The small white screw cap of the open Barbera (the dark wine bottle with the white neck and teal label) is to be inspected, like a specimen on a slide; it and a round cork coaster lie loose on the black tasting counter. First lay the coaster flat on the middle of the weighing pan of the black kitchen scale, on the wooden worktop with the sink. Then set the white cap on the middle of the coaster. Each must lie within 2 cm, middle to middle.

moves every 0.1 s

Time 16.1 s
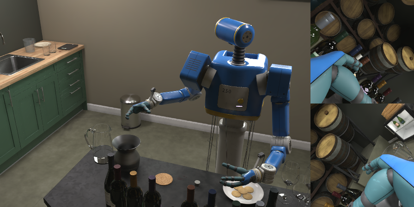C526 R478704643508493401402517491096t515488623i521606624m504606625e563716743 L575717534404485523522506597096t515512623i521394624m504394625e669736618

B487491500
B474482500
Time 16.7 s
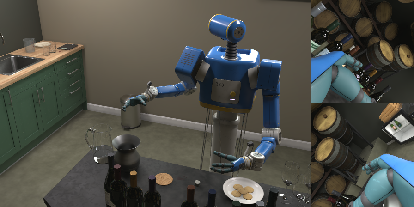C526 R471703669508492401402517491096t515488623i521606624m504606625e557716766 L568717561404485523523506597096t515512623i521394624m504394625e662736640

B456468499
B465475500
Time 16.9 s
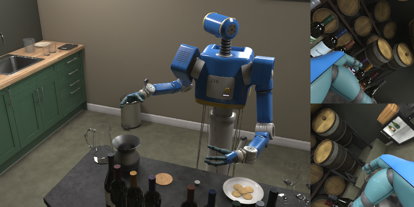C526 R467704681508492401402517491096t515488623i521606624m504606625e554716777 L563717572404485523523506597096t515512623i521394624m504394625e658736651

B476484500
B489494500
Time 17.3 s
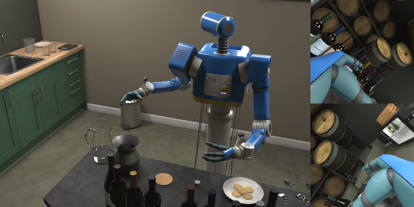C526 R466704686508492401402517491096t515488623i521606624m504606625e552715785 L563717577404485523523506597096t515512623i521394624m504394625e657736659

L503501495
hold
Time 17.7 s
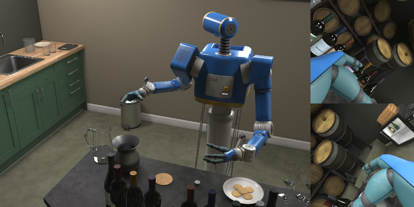C526 R467703684508493401402516491096t515488623i521606624m504606625e552715784 L564717575404485523523506597096t515512623i521394624m504394625e657736658

hold
hold
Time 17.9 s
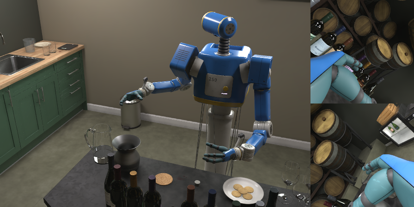C526 R466704684508493401402517491096t515488623i521606624m504606625e552715784 L563717576404485523523506597096t515512623i521394624m504394625e657736658

hold
hold
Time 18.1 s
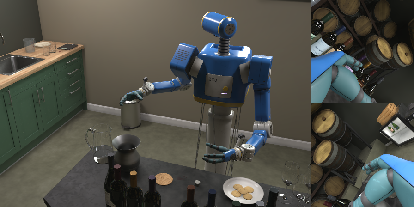C526 R466704684508493401402517491096t515488623i521606624m504606625e552715784 L563717575404485523523506597096t515512623i521394624m504394625e657736658

Rm500499500
Ri498500500m500485500
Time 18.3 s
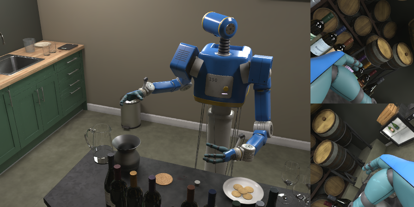C526 R467703684508493401402517491096t515488623i521606624m504605625e552715784 L563717575404485523523506597096t515512623i521394624m504394625e657736658

Ri496500500m500453485
Ri495500500m501445465
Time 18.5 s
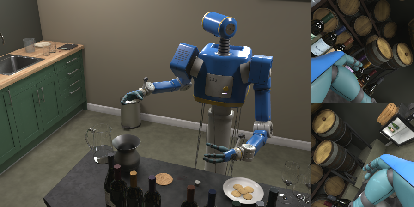C526 R466703684508493401402517491086t515488623i518605624m504573619e552715784 L563717575404485523523506597096t515512623i521394624m504394625e657736658

Rm502458453
Ri498500500m502482464
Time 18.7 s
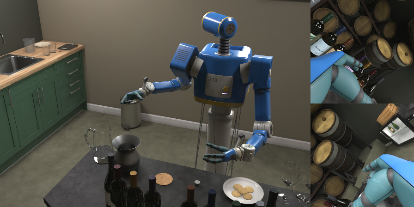C526 R466704684508493401402517491072t515488623i516604624m505546585e552715784 L563717575404485523523506597096t515512623i521394624m504394625e657736658

hold
Rm501498494
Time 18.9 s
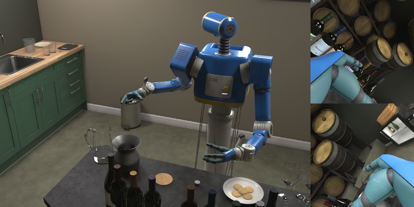C526 R467704684508493401402517491072t515488623i516605624m506544576e552715784 L563717575404485523523506597096t515512623i521394624m504394625e657736658

hold
Rm500500499 Lm500501500
Li498500500m500515500
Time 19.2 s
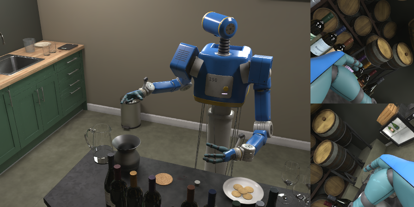C526 R466704684508493401402517491072t515488623i516605624m506543575e552715784 L563717575404485523523506597096t515512623i521394624m504394625e657736658

Li496500500m500547485
Li495500500m501555465
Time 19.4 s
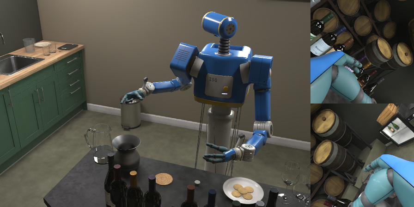C526 R466704684508493401402517491072t515488623i516605624m506544574e552715784 L563717575404485523523506597093t515512623i519394624m504414624e657736658

Lm502542453
Li498500500m502518464
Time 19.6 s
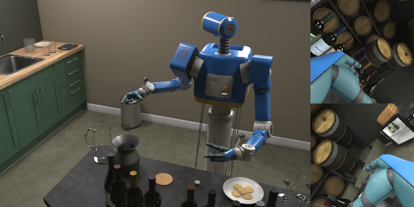C526 R467704684508493401402517491072t515488623i516605624m506544574e552715784 L563717575404485523523506597074t515512623i516395624m505451593e657736658

hold
hold
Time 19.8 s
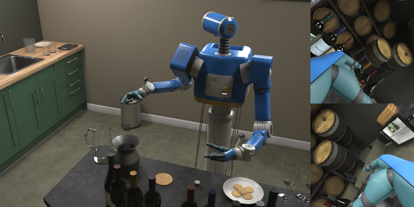C526 R466704684508493401402517491072t515488623i516605624m506544574e552715784 L563717575404485523523506597072t515512623i516395624m506456576e657736658

Lm500501498
R505502494502498502500 L501502502499501498500t500496501i500504501
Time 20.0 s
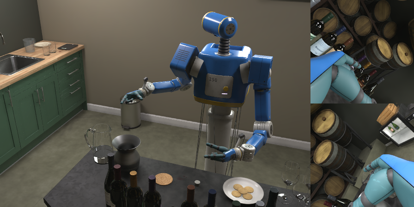C526 R466704684508493401402517491072t515488623i516605624m506544574e552715784 L563717575404485523523506597072t515512623i516395624m506456575e657736658

R512509482505496505500 L502509504498502495500t500486504i500514504m500500497
R517513472509494508500 L503514505497502493500t500495501i499504501m500500499
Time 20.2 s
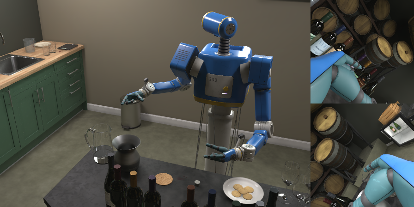C526 R468705681510496401402514489072t515488623i516605624m506544574e551716784 L563719576404488525524506597065t515508624i516400625m506457574e658736658

R520515468511492510500 L503515504497502491500t500499500
R519514469512491511500 L503513504496503491500t499500500i499500500m500500501
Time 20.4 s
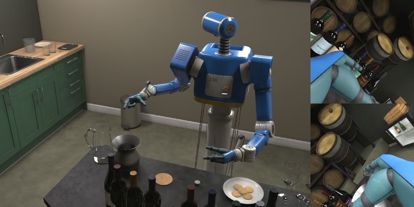C526 R472709674516504401401508485072t515488623i516605624m506544574e548717783 L564723577404494526526507596060t515505625i515403626m506457573e660736657

R517513471512491511500 L503512504496503491500t500486502i500512502m500500499
R516511474512491511500 L502511505496503491500t500497500i500499499m500500501
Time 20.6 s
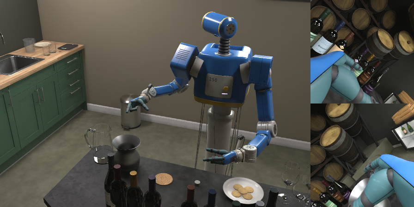C526 R476712668521514403402502479072t515488623i516605624m506544574e545719781 L564726578404501528528508596056t515502626i515406627m506457573e662735656

R515510476513490510500 L502510504497503490500
R515510476513490511500 L501509504497504490500t500504498i500495498
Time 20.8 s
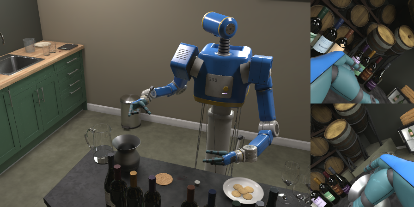C526 R478715664525521405403498474072t515488623i516605624m506544574e541721779 L564728578405507530530508595051t515498626i515408627m506457574e664734655

R514510477512491511500 L502509503496503491500t500502500i500498500
R514510477512491511500 L502509503496503491500t500490501i500511501m500500498
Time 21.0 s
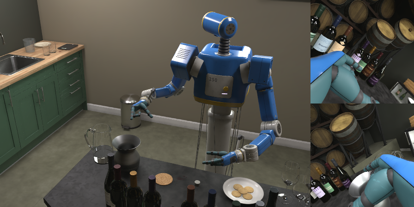C526 R482718658530534411406492466072t515488623i516605624m506544574e537722776 L565731579407516532534508594056t515501625i515404626m506457574e666733653

R514509478512491511500 L502508504496503491500t500497500i500503500m500499500
R514509479512491511500 L501508503496503490500t500499499i500500499m500500501
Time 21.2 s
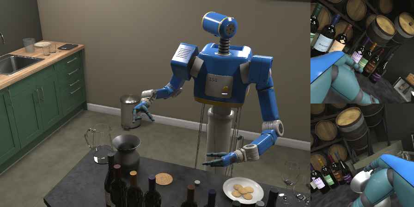C526 R484720654532542415409489461072t515488623i516605624m506544574e533724773 L565733579408521533536508593050t515497626i515409627m506457573e668731651

R513509480512491510500 L501508504496503490500t500502499i500498499m500500501
R513510479513491510500 L501508503497503490500t500499499i500502499
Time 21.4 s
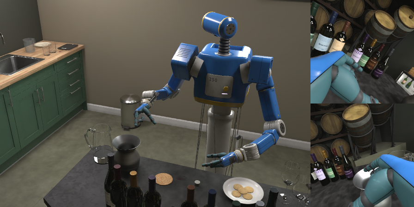C526 R488723649534553423413485452072t515488623i516605624m506544574e528725770 L565735580411530535539508592051t515498625i515407626m506456575e670730649

R513510479512491511500 L501509504497503491500t500497500
R513511479512491511500 L501508503496503491500t500496500i500504500
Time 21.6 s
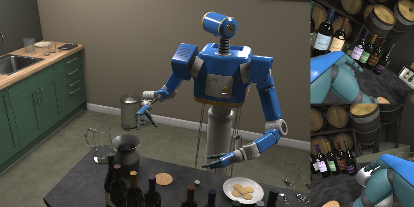C526 R490726645534563430418484445072t515488623i516605624m506544574e523726766 L565738581414536536541507591048t515496624i515410625m506456574e671729648

R513511480512491511500 L501508503496503491500t500492500i500508500m500500499
R513511480512491511500 L501508503496503491500t500483500i501517500m500500497
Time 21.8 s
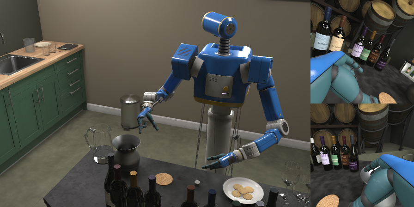C526 R493729641533571438423482439072t515488623i516605624m506544574e519726762 L565740581417543536543507590044t515493625i515413625m506456574e672728646

R513511479512491511500 L501509504496503490500t500497500i500504500m500500499
R514512479513491511500 L501509503496503490500t501489499i501511499m500500498
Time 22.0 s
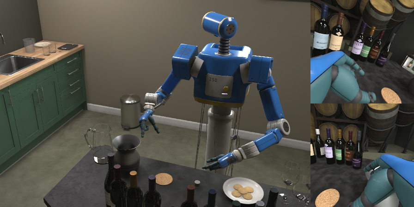C526 R495732637531578446428482433072t515488623i516605624m506544574e514727757 L565742582421549537546507589030t515485625i515423625m506456572e673726644

R514513479512491511500 L501508503497503491500t500505500i500495500m500500502
R514514479512490511500 L501510503497503491500i500495500
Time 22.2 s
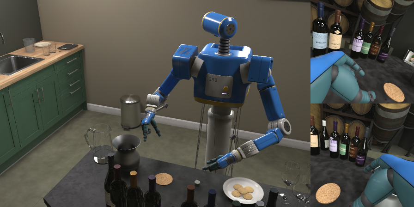C526 R497734634529584453433483428072t515488623i516605624m506544574e509727751 L566744582425554537547506588028t515483624i516424625m506456572e673725643

R514515479512490510500 L501510503496504490500
R514515479512491511500 L500510503496504490500
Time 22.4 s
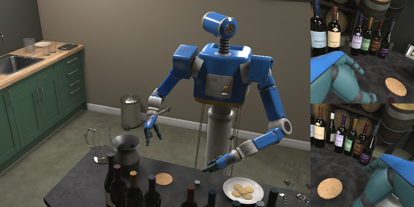C526 R500738630525589462439484422072t515488623i516605624m506544574e505727745 L566747583429560538550505587035t515488625i515419625m506456574e673724641

R515516477512491511500 L500511504496503491500
R516518476512491511500 L500513504497503491500
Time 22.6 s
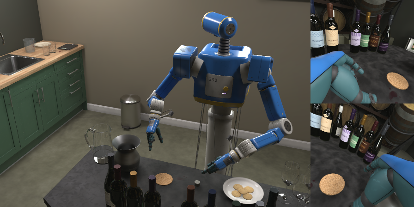C526 R503743624518595474447487416072t515488623i516605624m506544574e502727737 L566750583436567538553503585038t515489625i515417625m506456574e673723640

R517520476512491510500 L501514504497503491500
R518523474512491511500 L501516504497503492500
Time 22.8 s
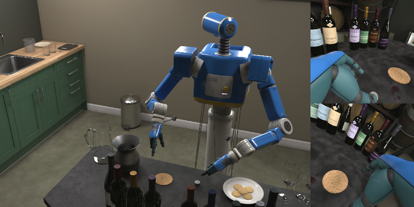C526 R506747619513598483453491412072t515488623i516605624m506544574e500727729 L566753584441571538555501584038t515489625i515417625m506456574e673723639

R519526471512491511500 L501520505497502493500
R520528471510492509500 L501523505498501495500
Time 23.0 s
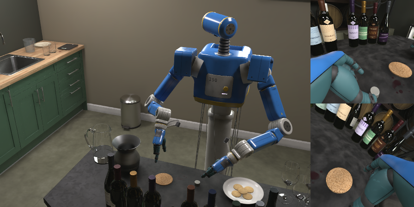C526 R509753614506600492460495409072t515488623i516605624m506544574e500727720 L566758585445575537556500583038t515489625i515417625m506456574e672723639

R520530471507495506500 L502523505
R515523479504497504500 L502517504
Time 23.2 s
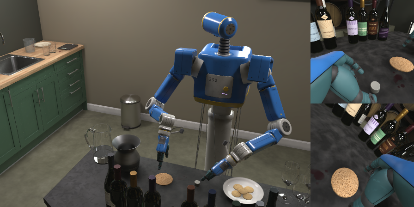C526 R513759608501600498464499407072t515488623i516605624m506544574e502727712 L566763585447577536556500583038t515489625i515417625m506456574e671724640

R508511490
R502501499
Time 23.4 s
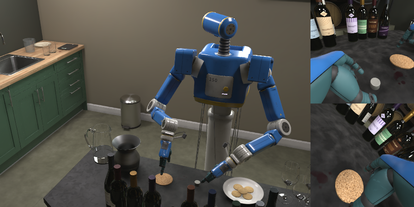C526 R515763605499600500465500406072t515488623i516605624m506544574e503728709 L567765586447576537556500583038t515489625i515417625m506456574e671724640

hold
hold
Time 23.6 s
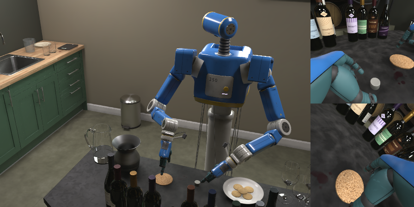C526 R515763605499600500465500406072t515488623i516605624m506544574e503728709 L567765586447576537556500583038t515489625i515417625m506456574e671724640

hold
hold
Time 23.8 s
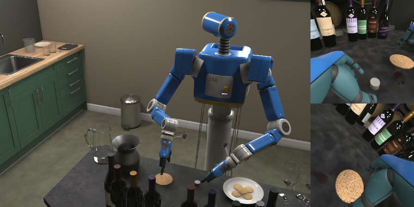C526 R515763605499600500465500406072t515488623i516605624m506544574e503728709 L567765586447577536556500583038t515489625i515417625m506456574e671724640

R500498501 L501498501
hold
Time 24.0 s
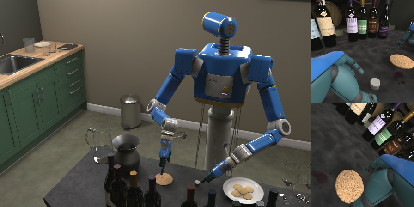C526 R515763605500600500465500406072t515488623i516605624m506544574e503728709 L567765586447576537556500583038t515489625i515417625m506456574e671724640

hold
L500498501
hold
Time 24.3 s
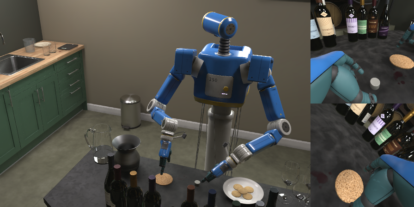C526 R514762605500600500465500406072t515488623i516605624m506544574e503728709 L567765586447577536556500583038t515489625i515417625m506456574e671724640

R500500500 L499499501t500499500
R498508493 L492504501t500498500i500501500m500500499
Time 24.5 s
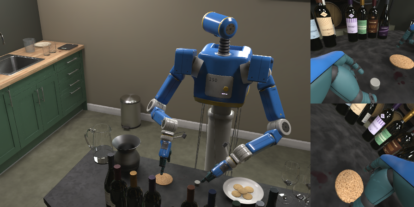C526 R514763605500600500465500406072t515488623i516605624m506544574e503728709 L567765586447577537556500583038t515489625i515417625m506456574e671724640

R496516487 L485509502t500495500i500505500m500501500
R495521486 L483513502499501500500t500499500i500501500m500500499
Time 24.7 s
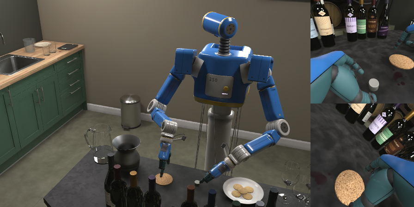C526 R514766603499600500465500406072t515488623i516605624m506544574e504728707 L564767586447576537556500583035t515487625i515418625m506457574e668725640

R496521489499500499500 L484514503t500499500i500501500
R498519494 L487513504i500501500m500499500
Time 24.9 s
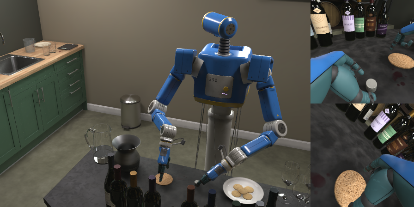C526 R513771600500600500465500406072t515488623i516605624m506544574e505728705 L560770586447577537557500582034t515486625i515419625m506457573e665726640

R500515498 L491511504i500502500
R501511500 L495509504t500496500i500505500m500500501
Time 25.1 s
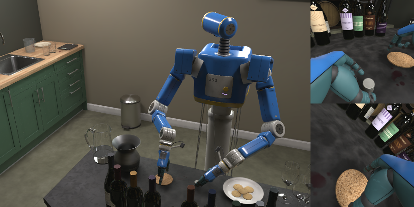C526 R512774599500600499465500406072t515488623i516605624m506544574e506728705 L558773587447577537557500582033t515486625i515420625m506456574e663726640

R501508501 L497507504t500499500i500501500
R500504501 L498505503t500499500i500501500m500500499
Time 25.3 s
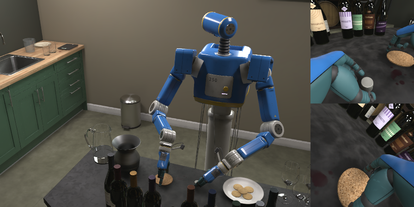C526 R512776599500600499465499406072t515488623i516605624m506544574e507729705 L558774587447577536557500582031t515485625i515423625m506456574e662727641

R500501501 Lt500499500i500501500m500500499
Li500502500
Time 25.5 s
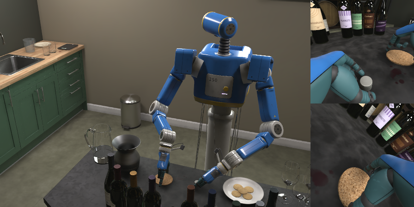C526 R512777599500600499465499406072t515487623i516606624m506544574e507729705 L557775588447577536557500582030t515484625i515423625m506456573e661727641

Rt500505501i499496501 Lm500500501
Lt500498500m500501500
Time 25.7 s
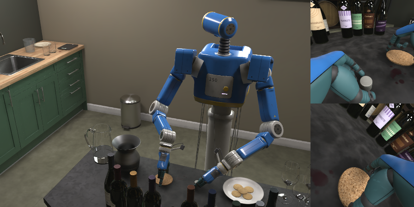C526 R512777599500600499465499406070t515489623i515604624m506544574e507729705 L557775588447577536557500582029t515484625i515424625m506456574e661727641

Rt500505501i500496501 Lt500495500i500505500m500500501
Rt500509501i500492501
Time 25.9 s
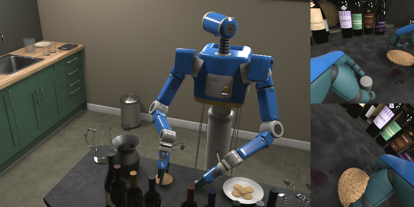C526 R512777599500600499465499406068t515490623i515602625m506544574e507729705 L557775588447577536557500582025t515481625i515426625m506457574e661727641

Ri500492501 Lt500495500i500505500
Rt500505501i500497501 Lt500495500i500505500
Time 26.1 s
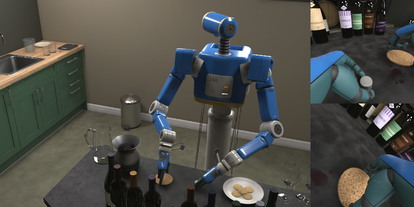C526 R512777599500600499465499406066t515492623i515601624m506544574e507729705 L557775588447577536557500582021t515479625i515429625m506456574e661727641

Rm500500499 Lt500495500i500505500
Rt500503501 Lt500495500i500505500
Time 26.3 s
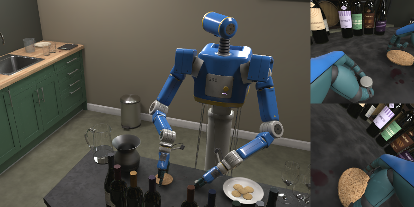C526 R512777599500600499465499406066t515491623i515602625m506544574e507729705 L557775588447577536557500582017t515476625i516432626m506456574e661727641

Ri500496501m500500498 Lt500495500i500505500
Lt500498499i500502499
